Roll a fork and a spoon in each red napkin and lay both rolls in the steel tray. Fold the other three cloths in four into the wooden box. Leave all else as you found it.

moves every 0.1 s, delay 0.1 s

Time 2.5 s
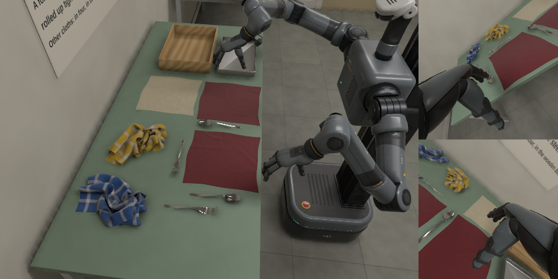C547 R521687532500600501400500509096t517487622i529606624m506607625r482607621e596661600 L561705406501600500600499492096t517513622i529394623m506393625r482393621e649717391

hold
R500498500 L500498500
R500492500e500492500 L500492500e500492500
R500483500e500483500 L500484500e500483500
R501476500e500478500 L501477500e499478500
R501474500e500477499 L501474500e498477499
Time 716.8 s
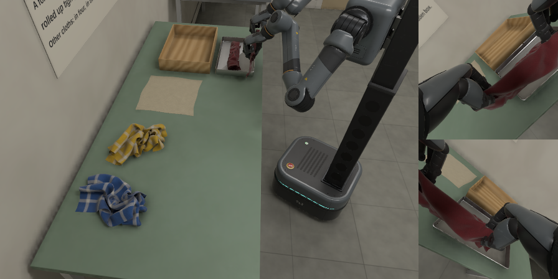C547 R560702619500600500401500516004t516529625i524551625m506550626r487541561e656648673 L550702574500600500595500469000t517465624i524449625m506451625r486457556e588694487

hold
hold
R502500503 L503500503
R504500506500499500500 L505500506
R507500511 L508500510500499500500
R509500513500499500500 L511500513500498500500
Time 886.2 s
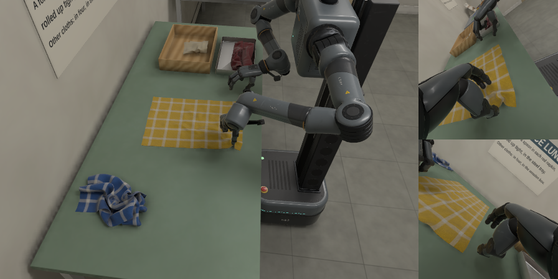C547 R533724541463593498407463496054t517512624i527583625m506583625r487540566e564681632 L522726468500600500523500403055t517489623i527417625m506417624r487460566e598646405

R475494493500501495500 L482493501500482500500e496496500
R476494493500501495500 L482493500500482500500e495495500
R475493494500501495500 L482493500500482501500
R475494494500501495500 L482492501500481501500
R475495494500500495500 L481493501501481501500
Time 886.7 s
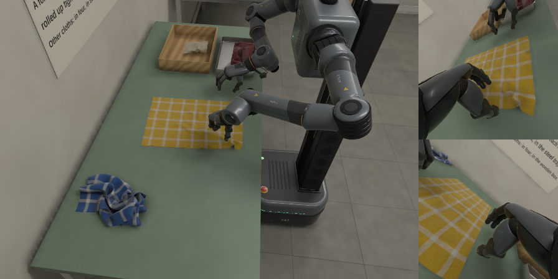C547 R520721538473596499404473497056t517511624i527583625m506583625r487540566e558678629 L512722468500600500555500416055t517489623i527417625m506417624r487460566e596643405

R474496495500500495500e488492493 L481495501501482500500
R474498496500501495500e488492493 L480498501500482500500
R473500496500501495500 L479500501500482501500
R473501497500500495500 L479501501500482501500
R473501498500500495500 L480501501500482500500
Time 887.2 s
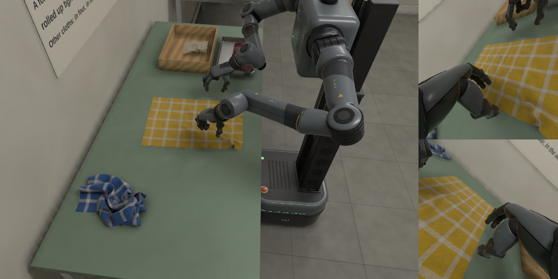C547 R504720534484599500401484498056t517511624i527583625m506583625r487540566e551675624 L500720468500600500582500443055t517489623i527417625m506417624r487460566e593655407

R473501498500500496500 L480501501500481500500
R473501497500500496500e490493492 L479502500500481501500
R473502497500501495500e490493491 L479502501500482501500
R473501498499501495500e490493490 L479502501500482500500
R473502498499500496500 L479502501500482500500
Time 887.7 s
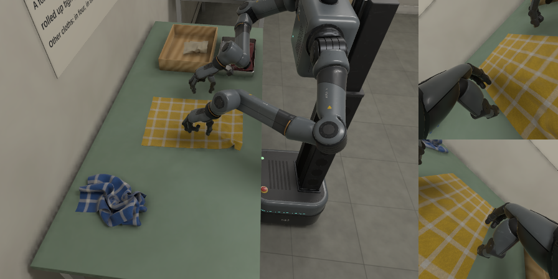C547 R490721533494600500400494499056t517511624i527583625m506583625r487540566e546671619 L488721469500600500597500474055t517489623i527417625m506417624r487460566e586670413

R474501498500500496500 L480502501500483501500
R479501498500500497500 L483501501500486501500
R485500498500501498500 L488501500500490500500
R493500499 L495500500499494500500
R498500500500500500500 L499500501
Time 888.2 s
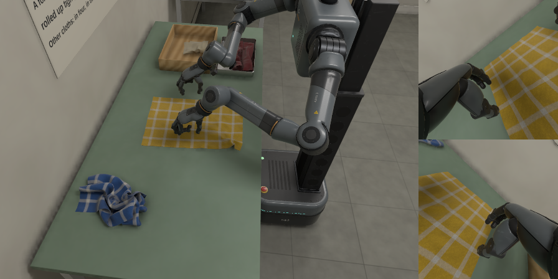C547 R479722532500600500400500500056t517511624i527583625m506583625r487540566e542670615 L479722469500600500600500500055t517489623i527417625m506417624r487460566e580678419

hold
hold
R503504501 L502504500500501500500
R506510502500501500500 L503509501
R510515503 L505515502500502500500
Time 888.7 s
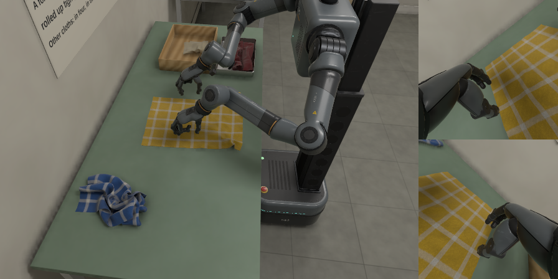C547 R479723532500600500400500500056t517511624i527583625m506583625r487540566e543671615 L480723469500600500600500500055t517489623i527417625m506417624r487460566e580679419

R512519503500502500500 L507519503
R512520503500502500500e506507502 L507520503500502500500
R510519503500502500500 L506519503
R506515502 L504516502
R504513501 L502513501
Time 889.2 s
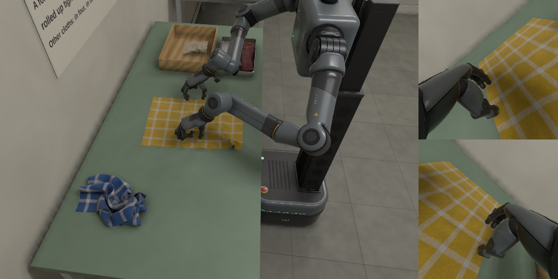C547 R484732534500600500400500503056t517511624i527583625m506583625r487540566e546674616 L483732471500600500600500497055t517489623i527417625m506417624r487460566e583681420

R502511500 L501512500
R501509500 L501510500
R500507500 L500508500
R500505500 L500506500
R500503500
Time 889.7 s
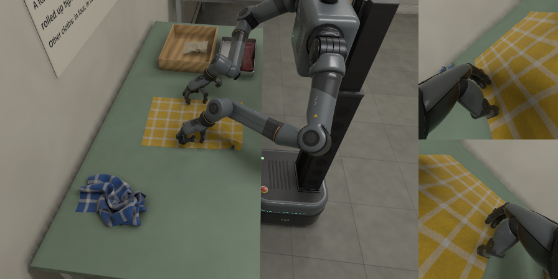C547 R485738534500600500400500503056t517511624i527583625m506583625r487540566e547677615 L483738471500600500600500497055t517489623i527417625m506417624r487460566e584683422

L500502500
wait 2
Rt500503500i500498500m500497500 Lt500496500i500502499m500502500
Rt500506500i500495500m500495500 Lt500494500i500504500m500505500
Li500505500
Ri500495500m500495500 Lt500495500i500505500m500505500
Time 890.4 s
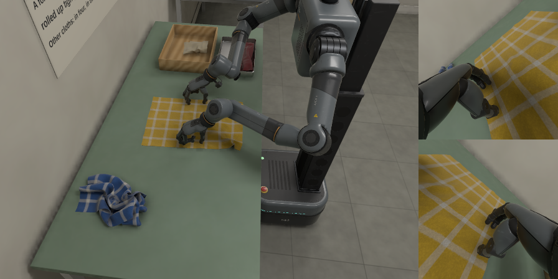C547 R485738534500600500400500503050t517513624i527580625m506579625r487540566e547677615 L483738471500600500600500497050t516487623i527420625m506420624r487460566e584684422

Rt500504500i499495500m500495500 Lt501496500i500505500m500505500
Rt500504500i499495500m500495500 Lt501496500i500505500m500505500
Rt500504500i499494500m500495500 Li500505500m500505500
Rt500505500i499494500m500495500 Lt500496500i500505500m500505500
Ri499494500m500495500 Lt500496500i500505500m500505500
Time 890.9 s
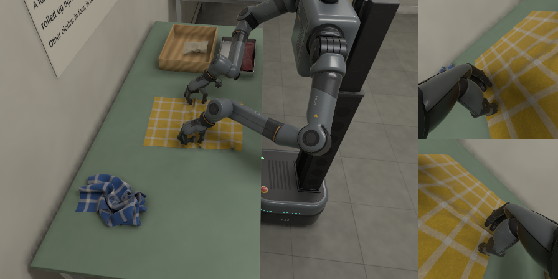C547 R485738534500600500400500503039t516517624i526572625m506572624r487540566e547677615 L483738471500600500600500497039t517483623i526428625m506428624r487460566e584684422

Rt501505500i499494500m500495500 Lt500496500i500505500m500505500
Rt501505500i499494500m500495500 Lt500495500i500505500m500505500
Rt500505500i499493500m500495500 Li500505500m500505500
Rt500505500i499493500m500495500 Lt500495500i500505500m500505500
Rt500506500i499493499m500495500 Lt501495500i500505500m500505500
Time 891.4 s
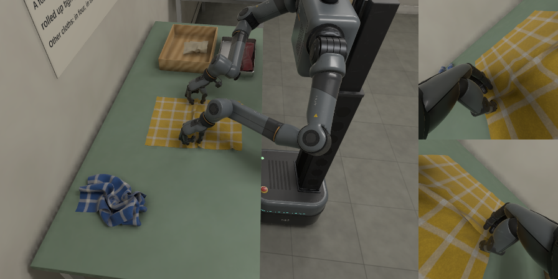C547 R485738534500600500400500503024t517523624i525563625m506564625r487540566e547677615 L483738471500600500600500497027t516478623i525435625m506436624r487460566e584684422

Rt500506500i499493499m500495500 Lt501495500i500505500m500505500
Rt500506500i499494500m500495500 Lt501495500i499505500m500505500
Rt500507500i500495500m500495500 Lt500495500i499506500m500505500
Rt500507500i499494500m500495500 Lt500494500i499506500m500505500
Rt501508499i499494499m500495500 Lt500494500i499507500m500505500
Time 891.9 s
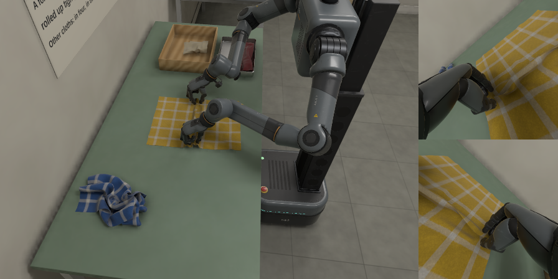C547 R486738534500600500400500503009t516530624i524554625m506556625r487540566e547677615 L483738471500600500600500497013t517472624i524442625m506444625r487460566e584684422

Rt501508500i499494499m500495500 Lt500494500i499507499m500505500
Rt501507500m500495500 Lt500494500i499508499m500505500
Rt500507500m500495500 Lt500494500m500505500
Rt500509499 Lt500493500
Rt500506498m500498499 Lt500492499
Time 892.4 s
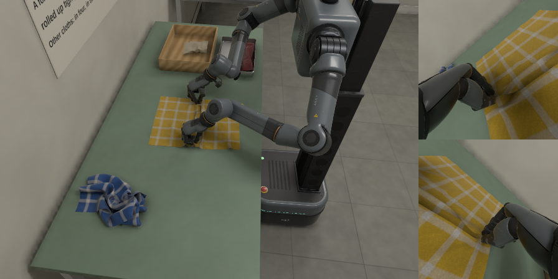C547 R486737534500600500400500503000t517536625i523547624m506551625r487540566e547677615 L483738471500600500600500497000t516466624i524450624m506450625r487460566e584684422

Rt501511496i500498499m500495497 Lt500491499
Rt502516495i500495498m500492496r500500497 Lt501494498i500499500
Rt502518494i500494498m500492496 Lt501489496i500503499m500506497r500500499
Rr500500497 Lt502484495i499506498m500508496r500500497
Rr500500497 Lt502483495i499507498m500509496
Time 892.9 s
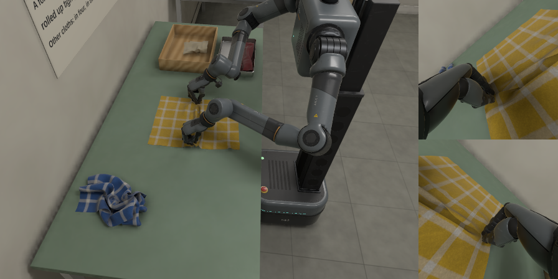C547 R486737534500600500400500503000t516539624i523547624m506547624r487540564e547677615 L483738471500600500600500497000t516463624i524451624m506451625r487460566e584684422

Rr500500497 Lr500500497
Rr500500497 Lr500500497
Rr500500497 Lt502483494i500506498r500500497
Lr500500497
Rr500501498 Lr500500497
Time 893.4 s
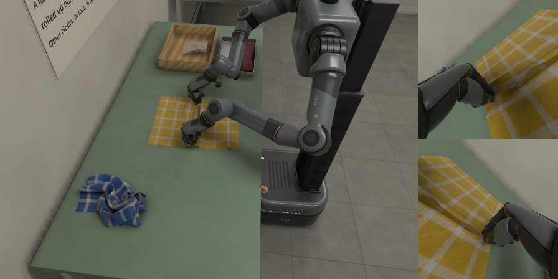C547 R486738534500600500400500503000t516540624i524548624m506545623r487540559e547677615 L483738471500600499600500497000t516462625i523453624m506451625r487460561e584684422

hold
Rr500501499 Lr500499498
Rr500501499
Rr500502499 Lr500499499
Lr500499499
Lr500499499
Lr500499499
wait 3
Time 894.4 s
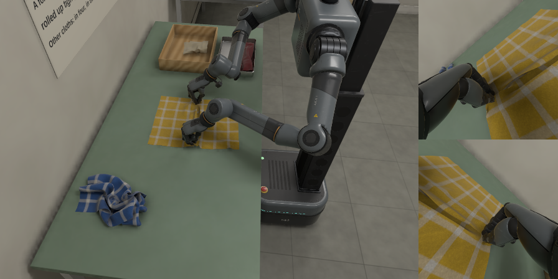C547 R486738534500600500400500503000t516540624i524548624m506545623r486543556e547677615 L483738471500600499600500497000t516462624i524452624m506451625r486457556e584684422

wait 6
R500502501t502512495i500496498m500500499r500500501 L500502499t502486496i500503499m500505497r500500501
R500501501t501498499i501512503m500513502r500498504 L500501499t501500499i501488503m500491500r500501505
R499499501t501481500i502523501m500526502r500498508 L500500499t500516499i502475502m500474501r500502508
R500498501t501476501i502525501m500529502r500500507 L500498499t500523500i502474501m500473500r500500507
R500497501t500480500i502522499r500500506 L500497499i502479498m500479498r500501505
R500496501i501514498r500499503 L499496499t500510499i501488497m500492498r500501503
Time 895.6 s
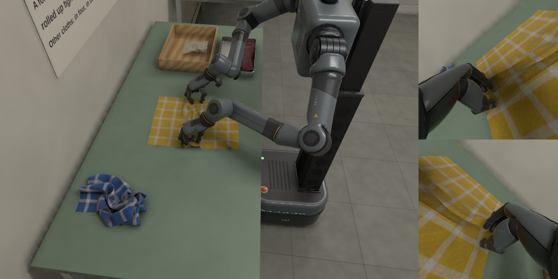C547 R486737534500600500400500503039t517519624i526573625m506575625r487541565e547677616 L483737470500600500600500497040t517481624i526426626m506424625r487459565e584683421

R500496501i501505499 L500495499i500495499
R500496501i500501500 L500495499i500499500
R500495501 L500496499t500501500m500501500
R500496501 L500496500
R500496501 L500495500
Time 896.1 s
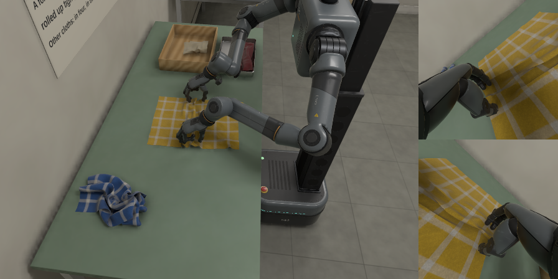C547 R485734535500600500400500503046t516515623i526578625m506578625r487540567e547676617 L483735470500600500600500497046t517485623i526422625m506422624r487460566e584682421

R500496501 L500495499
R500496501 L500496499
R501496501 L500497499
R501497501 L500497499
R500498501 L500497499
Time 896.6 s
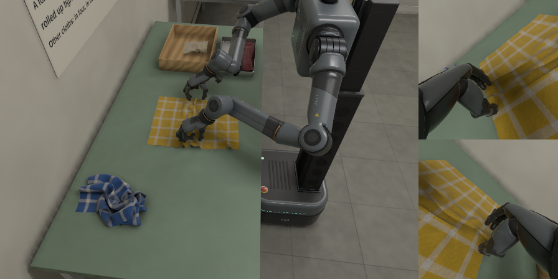C547 R486732535500600500400500503046t516515623i526578625m506578625r487540567e547675618 L483733470500600500600500497046t517485623i526422625m506422624r487460566e584681420

hold
hold
hold
R500502500 L500502500
R499504500e498498500 L500505500
R498507500 L499507501
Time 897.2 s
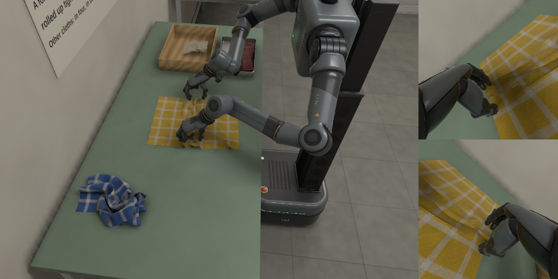C547 R485733535500600500400500503046t516515623i526578625m506578625r487540567e547675618 L483733469500600500600500497046t517485623i526422625m506422624r487460566e584681420

R498508500 L499509501
R498510500 L499509501
R498509500 L499509501
R498507500 L499507501
R499505500 L499505500
